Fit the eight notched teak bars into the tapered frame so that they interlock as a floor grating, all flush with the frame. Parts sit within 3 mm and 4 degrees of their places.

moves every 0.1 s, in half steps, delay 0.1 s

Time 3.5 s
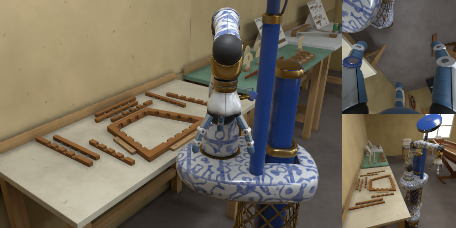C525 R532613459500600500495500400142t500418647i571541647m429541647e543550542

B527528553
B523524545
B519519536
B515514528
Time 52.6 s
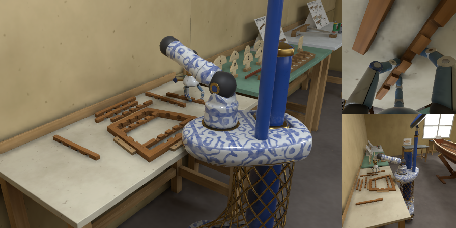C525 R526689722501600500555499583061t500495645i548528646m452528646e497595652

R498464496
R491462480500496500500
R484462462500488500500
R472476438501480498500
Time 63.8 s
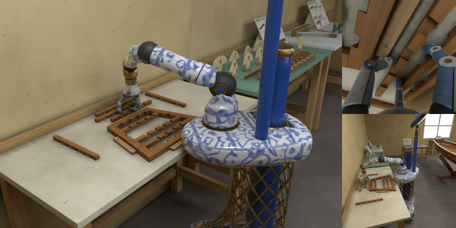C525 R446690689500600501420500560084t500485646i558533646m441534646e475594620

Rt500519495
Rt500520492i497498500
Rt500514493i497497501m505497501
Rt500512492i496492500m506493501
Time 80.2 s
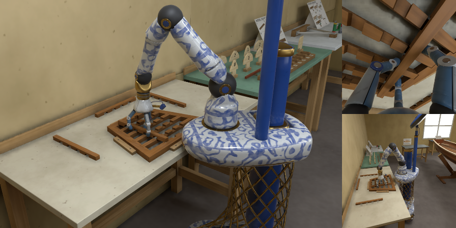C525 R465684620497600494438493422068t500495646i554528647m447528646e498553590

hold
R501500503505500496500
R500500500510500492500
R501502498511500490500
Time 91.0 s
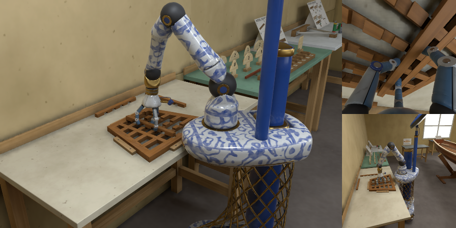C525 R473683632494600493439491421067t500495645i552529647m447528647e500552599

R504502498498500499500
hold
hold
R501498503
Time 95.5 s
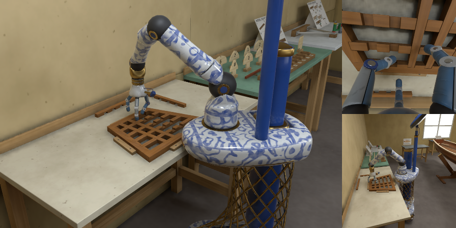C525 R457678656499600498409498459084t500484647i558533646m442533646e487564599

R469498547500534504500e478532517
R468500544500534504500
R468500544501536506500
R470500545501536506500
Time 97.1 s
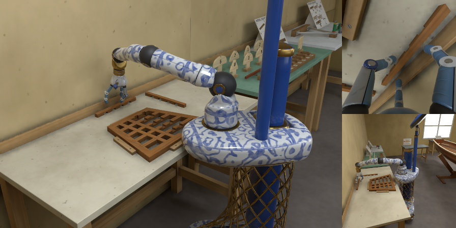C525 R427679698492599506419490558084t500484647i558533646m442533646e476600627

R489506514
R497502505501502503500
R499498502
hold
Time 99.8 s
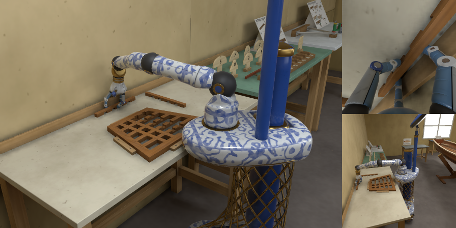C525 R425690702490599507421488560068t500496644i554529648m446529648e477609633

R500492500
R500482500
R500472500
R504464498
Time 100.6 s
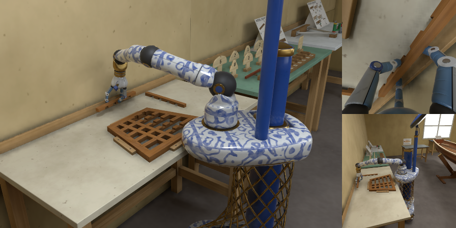C525 R428680699489599507418487556069t500500642i554534646m447535646e476598627

R549496451502466501500i499497499m500497498
R549498451501464498500i500486504m499486503
R546500456501466498500
R542500458500466500500i501490504m500489505
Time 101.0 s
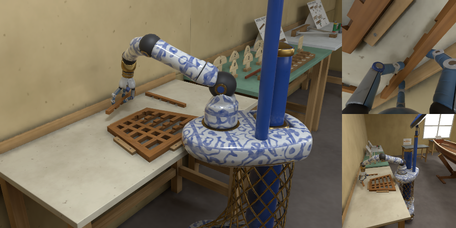C525 R438679688486599505407485533074t500505638i553538643m447539643e478584616

R541500460499466502500i501488504m501486505
R540498462499464502500i502485503m501483505e520464487
R539498460500464500500t500506495i502483502m501481503e519468488
R539500460500466500500i502484499m501483500
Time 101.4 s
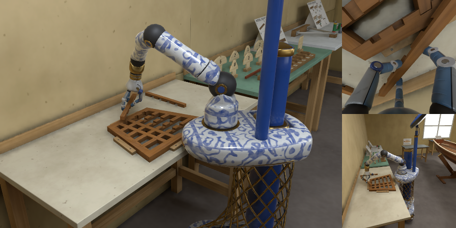C525 R448679678483598502402483507067t500499642i553532648m446531649e482574612

R539500463499466502500i503487496m499487497
R539500463497466501500
R538500462498466499500
R538498462499466502500
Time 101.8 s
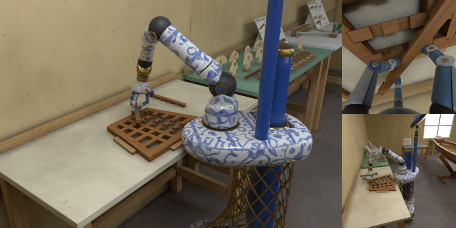C525 R456679670482598497404481480068t500495643i554527647m446527648e488566612

R540498462499466502500
R540500462497466501500
R540500459497464501500
R543498458497466501500e522478495
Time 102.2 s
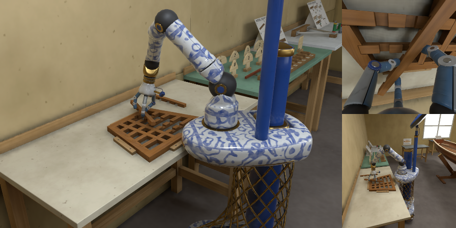C525 R465679661482598491413480456068t500495643i554527646m446527648e495560612

R546498456497466501500e523478493
R545500455499466502500e526478495
R544504456499470502500
R541506460498476499500
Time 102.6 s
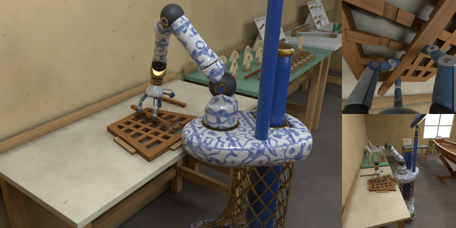C525 R475679651483598486428478434068t500495643i554527646m446527648e501554611

R533508469498480499500
R524510477498486499500
R510508487
R502502497
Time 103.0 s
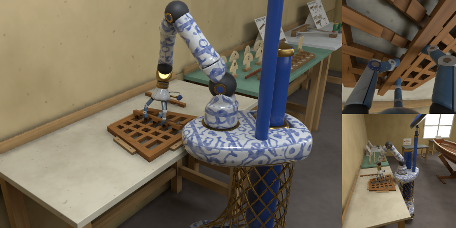C525 R482681643485597483439477424068t500495643i554527646m446527648e504552611

hold
hold
R499500497504500498500
R499498497508500495500
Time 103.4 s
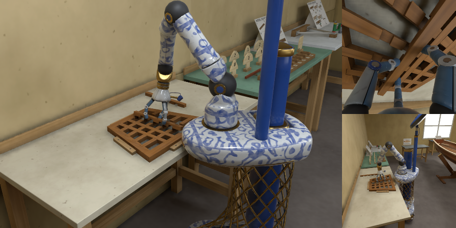C525 R483681643486598483439478424068t500495643i554527646m446527648e504552611

R499498497508500495500
R499500497508500495500
R498504499
R499506497503500499500
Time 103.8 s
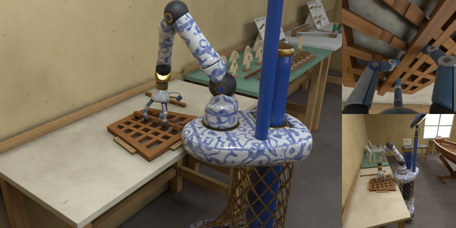C525 R482681642490599488439484422068t500495643i554527646m446527648e504551607

R500506500
R502506501
hold
R501500498498500499500
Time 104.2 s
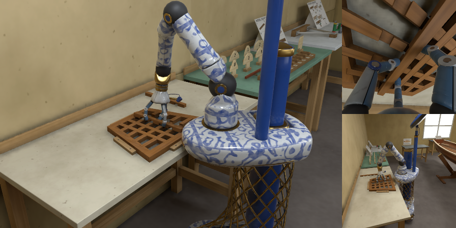C525 R482683642490599489439485422068t500495643i554527646m446527648e503552608

R502500497
hold
R502500501501500498500
R502500504
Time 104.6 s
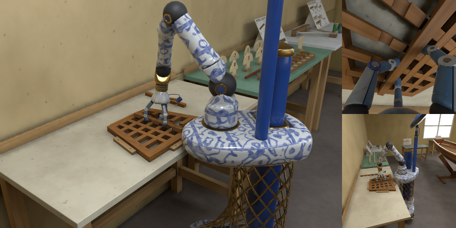C525 R483683642490599489439485422068t500494643i554527646m446527648e503552608

R502500504
R502500504501500498500
R502500501505500496500
R500500500510500492500
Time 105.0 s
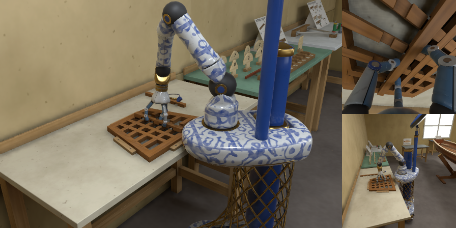C525 R483683643492599490439487422068t500495643i554527646m446527648e502552607

R499502497511500490500
R499502497510500492500
R500504500508500495500
R502506501
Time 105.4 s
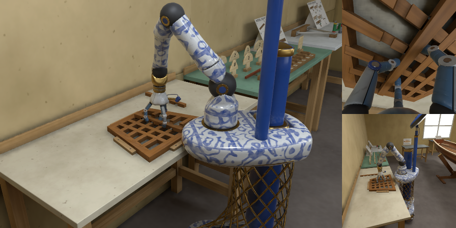C525 R483684642497600497438496422068t500495643i554527646m446527647e500553602

R502508501500500500500
R502508501
R502508501
R500510500
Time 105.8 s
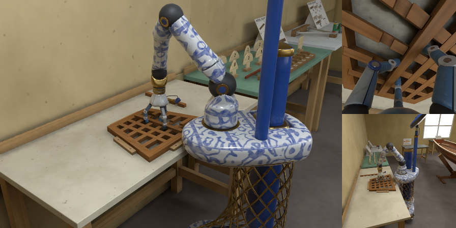C525 R483685642498600497438497422068t500495643i554527646m446527647e499554602

R500510500
R500510500
hold
hold
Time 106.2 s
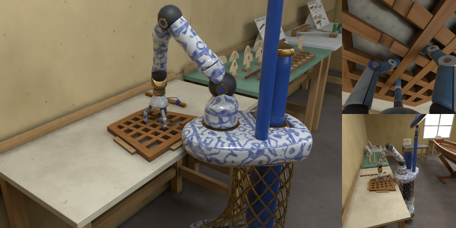C525 R483688642498600497438497422068t500495643i554527646m446527647e498555604

hold
Rt500491500i508505500m492505500
Rt500486499i511506499m489506499
Rt500488498i512507499m488507499
Rt500493501i505504500m494504499
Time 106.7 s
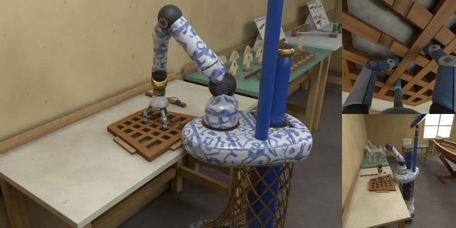C525 R483688642498600497438497422080t500489642i560530646m441530648e498555604

Rt500501503i497501501m502501500
Rt500503504i494500501m506500500
Rt500503503i494499501
Rt500501502i496500500m504500500
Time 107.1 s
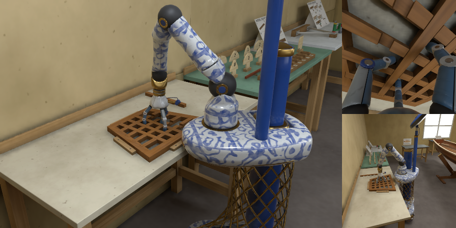C525 R483688642498600497438497422089t500484645i562534646m438534647e498555604

hold
hold
hold
R500490500
R500480500
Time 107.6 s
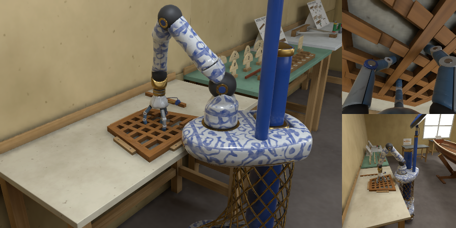C525 R483688642498600497438496422084t500485647i558533646m442534647e498555604

R503472499
R501466503
R501466524e511492490
R504472550e500502507
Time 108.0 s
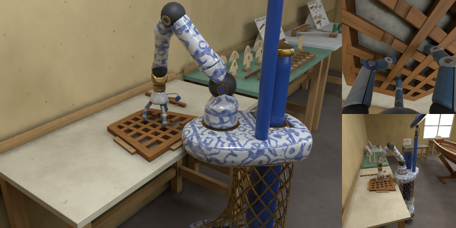C525 R483681643497600498438496422084t500485647i558534646m442534647e501552601

R507484575
R509496592501502498500
R509500600
R510500601
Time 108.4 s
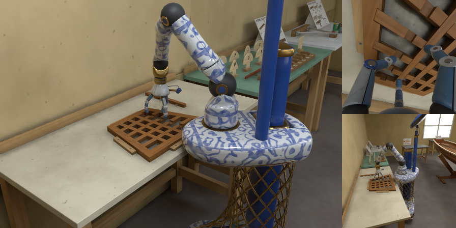C525 R484678658498600497437497422084t500485647i558534646m442534647e500554607

R512500602503502499500e484536556
R510500601e485538554
R509500602e489540559
R510500601503502499500
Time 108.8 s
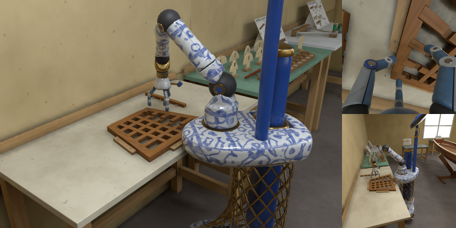C525 R487678681499600498436498423084t500485647i558534646m442534647e496562620

R509498602
R509498602
R510500601503502502500
R510502598504502500500e510554560
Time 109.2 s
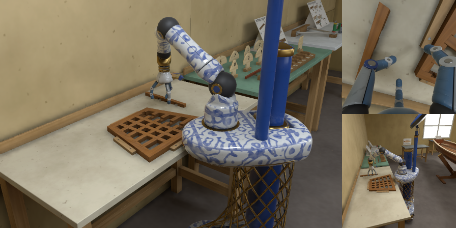C525 R489677704500600498436498423084t500485647i558534646m442534647e496573635

R507502587e510556556
R504506573e516550550
R505508557
R503510537
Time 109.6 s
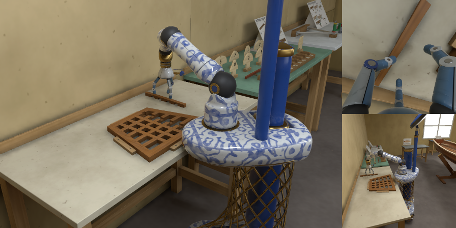C525 R491678723501600499435500424084t500485647i558534646m442534647e499585648

R499506516
hold
R499500502
hold
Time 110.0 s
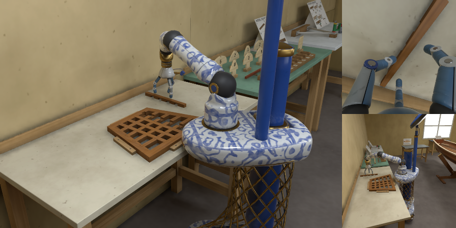C525 R492680728500600499435500424084t500485647i558534646m442534647e501589652

R500502500
R494512501
R489524503501500498500
R492534502
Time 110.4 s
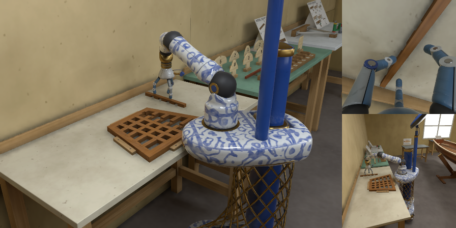C525 R491682729500600500435500424084t500485647i558534646m442534647e501590652

R497534501
R500528500
R500520500
R501512498
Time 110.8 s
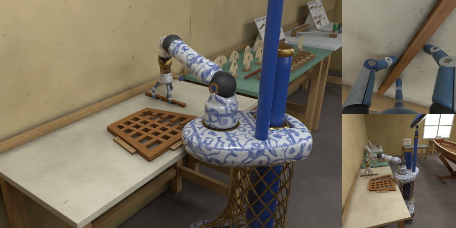C525 R490689729501600500435501424084t500485647i558534646m442534647e500594654

hold
hold
hold
Rt500514496i495497500m505497500
hold
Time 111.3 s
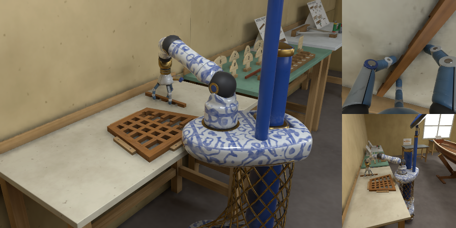C525 R490690729501600500435501424084t500485646i558534646m442534647e500595654

hold
Rt500506498
Rt500507497m502498500
Rt500508496i497497501m503497499
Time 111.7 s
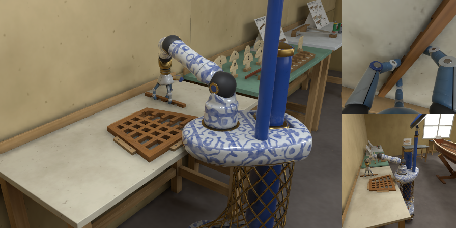C525 R490690729501600500435501424070t500497644i554532646m446532647e500595654

Rt500508496i497496501m504496499
Rt500507497i496494501m504494499
Rt500505498i495492501m504492500
Rt500504498i495490501m504490501
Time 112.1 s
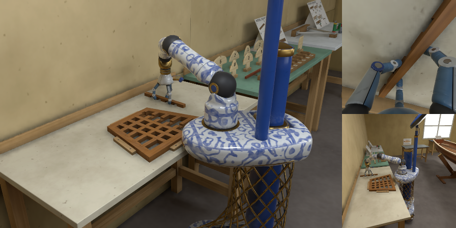C525 R490690729501600500435501424068t500499643i554533647m447533646e500595654

hold
hold
R500490500
R500480500
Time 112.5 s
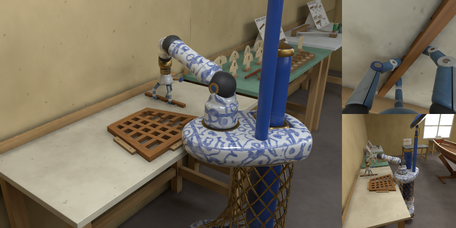C525 R490689729501600500435501424068t500496645i553530647m447530646e500595654

R500472500
R499464497
R500462477497500501500
R502466452e485452463
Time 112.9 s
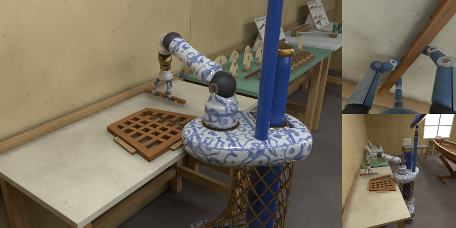C525 R491683728501600500435500424068t500496645i553530647m447529646e500591653

R500478427499498502500e479440447
R502492409496498502500e485438441
R503498401495498504500e494440442
R503498396495498504500e499440441
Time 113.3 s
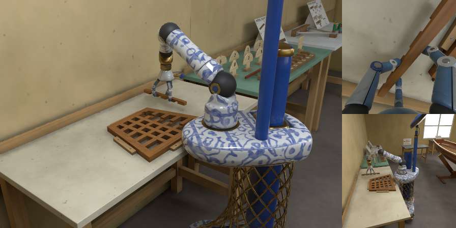C525 R491679711498600499436498423067t500496645i553530647m447529646e497579642

R503498393493498503500e503444443
R503500396493498503500
R502500398493498503500
R503498396493500503500
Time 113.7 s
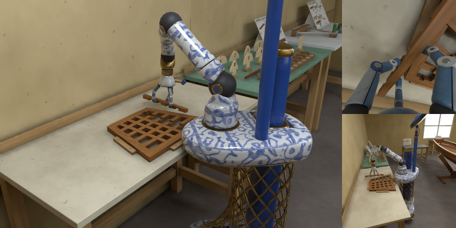C525 R491679688495600496437493423067t500496645i553530647m447529646e498565629

R503500396493498503500
R502500398493498503500e515466453
R502502409
R501506426494500501500
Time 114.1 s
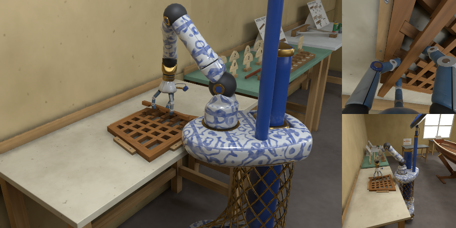C525 R492679665492599493438489422067t500496645i553530647m447529646e503556618

R502510447
R502510463497498501500
R500506481
hold
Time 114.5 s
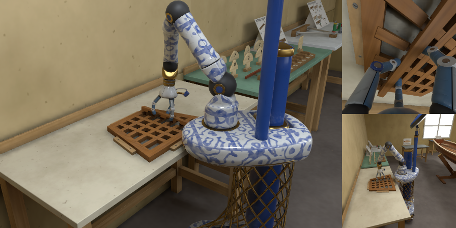C525 R492681654491599491439487422067t500496645i553530647m447529646e505552614

hold
R500500500
hold
R501502498
R499504497501500498500
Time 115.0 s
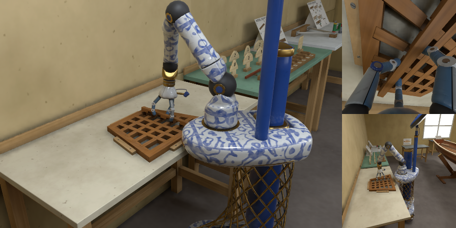C525 R492681654491599490439487422067t500496645i553530647m447529646e505552614

R499508497
R499510497501500498500
hold
R501502498498500499500
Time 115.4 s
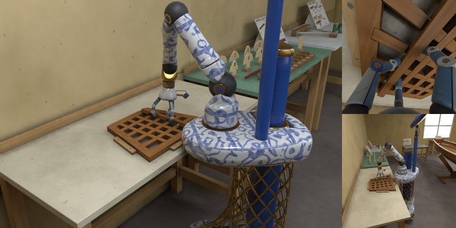C525 R492683654492599491439488422067t500496645i553530647m447529646e504553614

hold
R501500498
R503500499501500498500
R502500501
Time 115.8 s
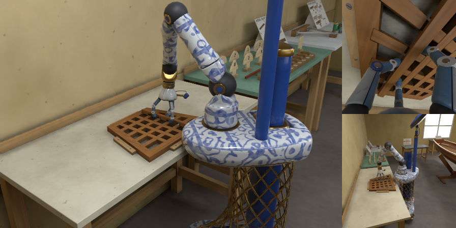C525 R492684653493599490438488422067t500496645i553529647m447529646e503554614

R501500503
R502500504
R501500503504500498500
R500500500509500494500
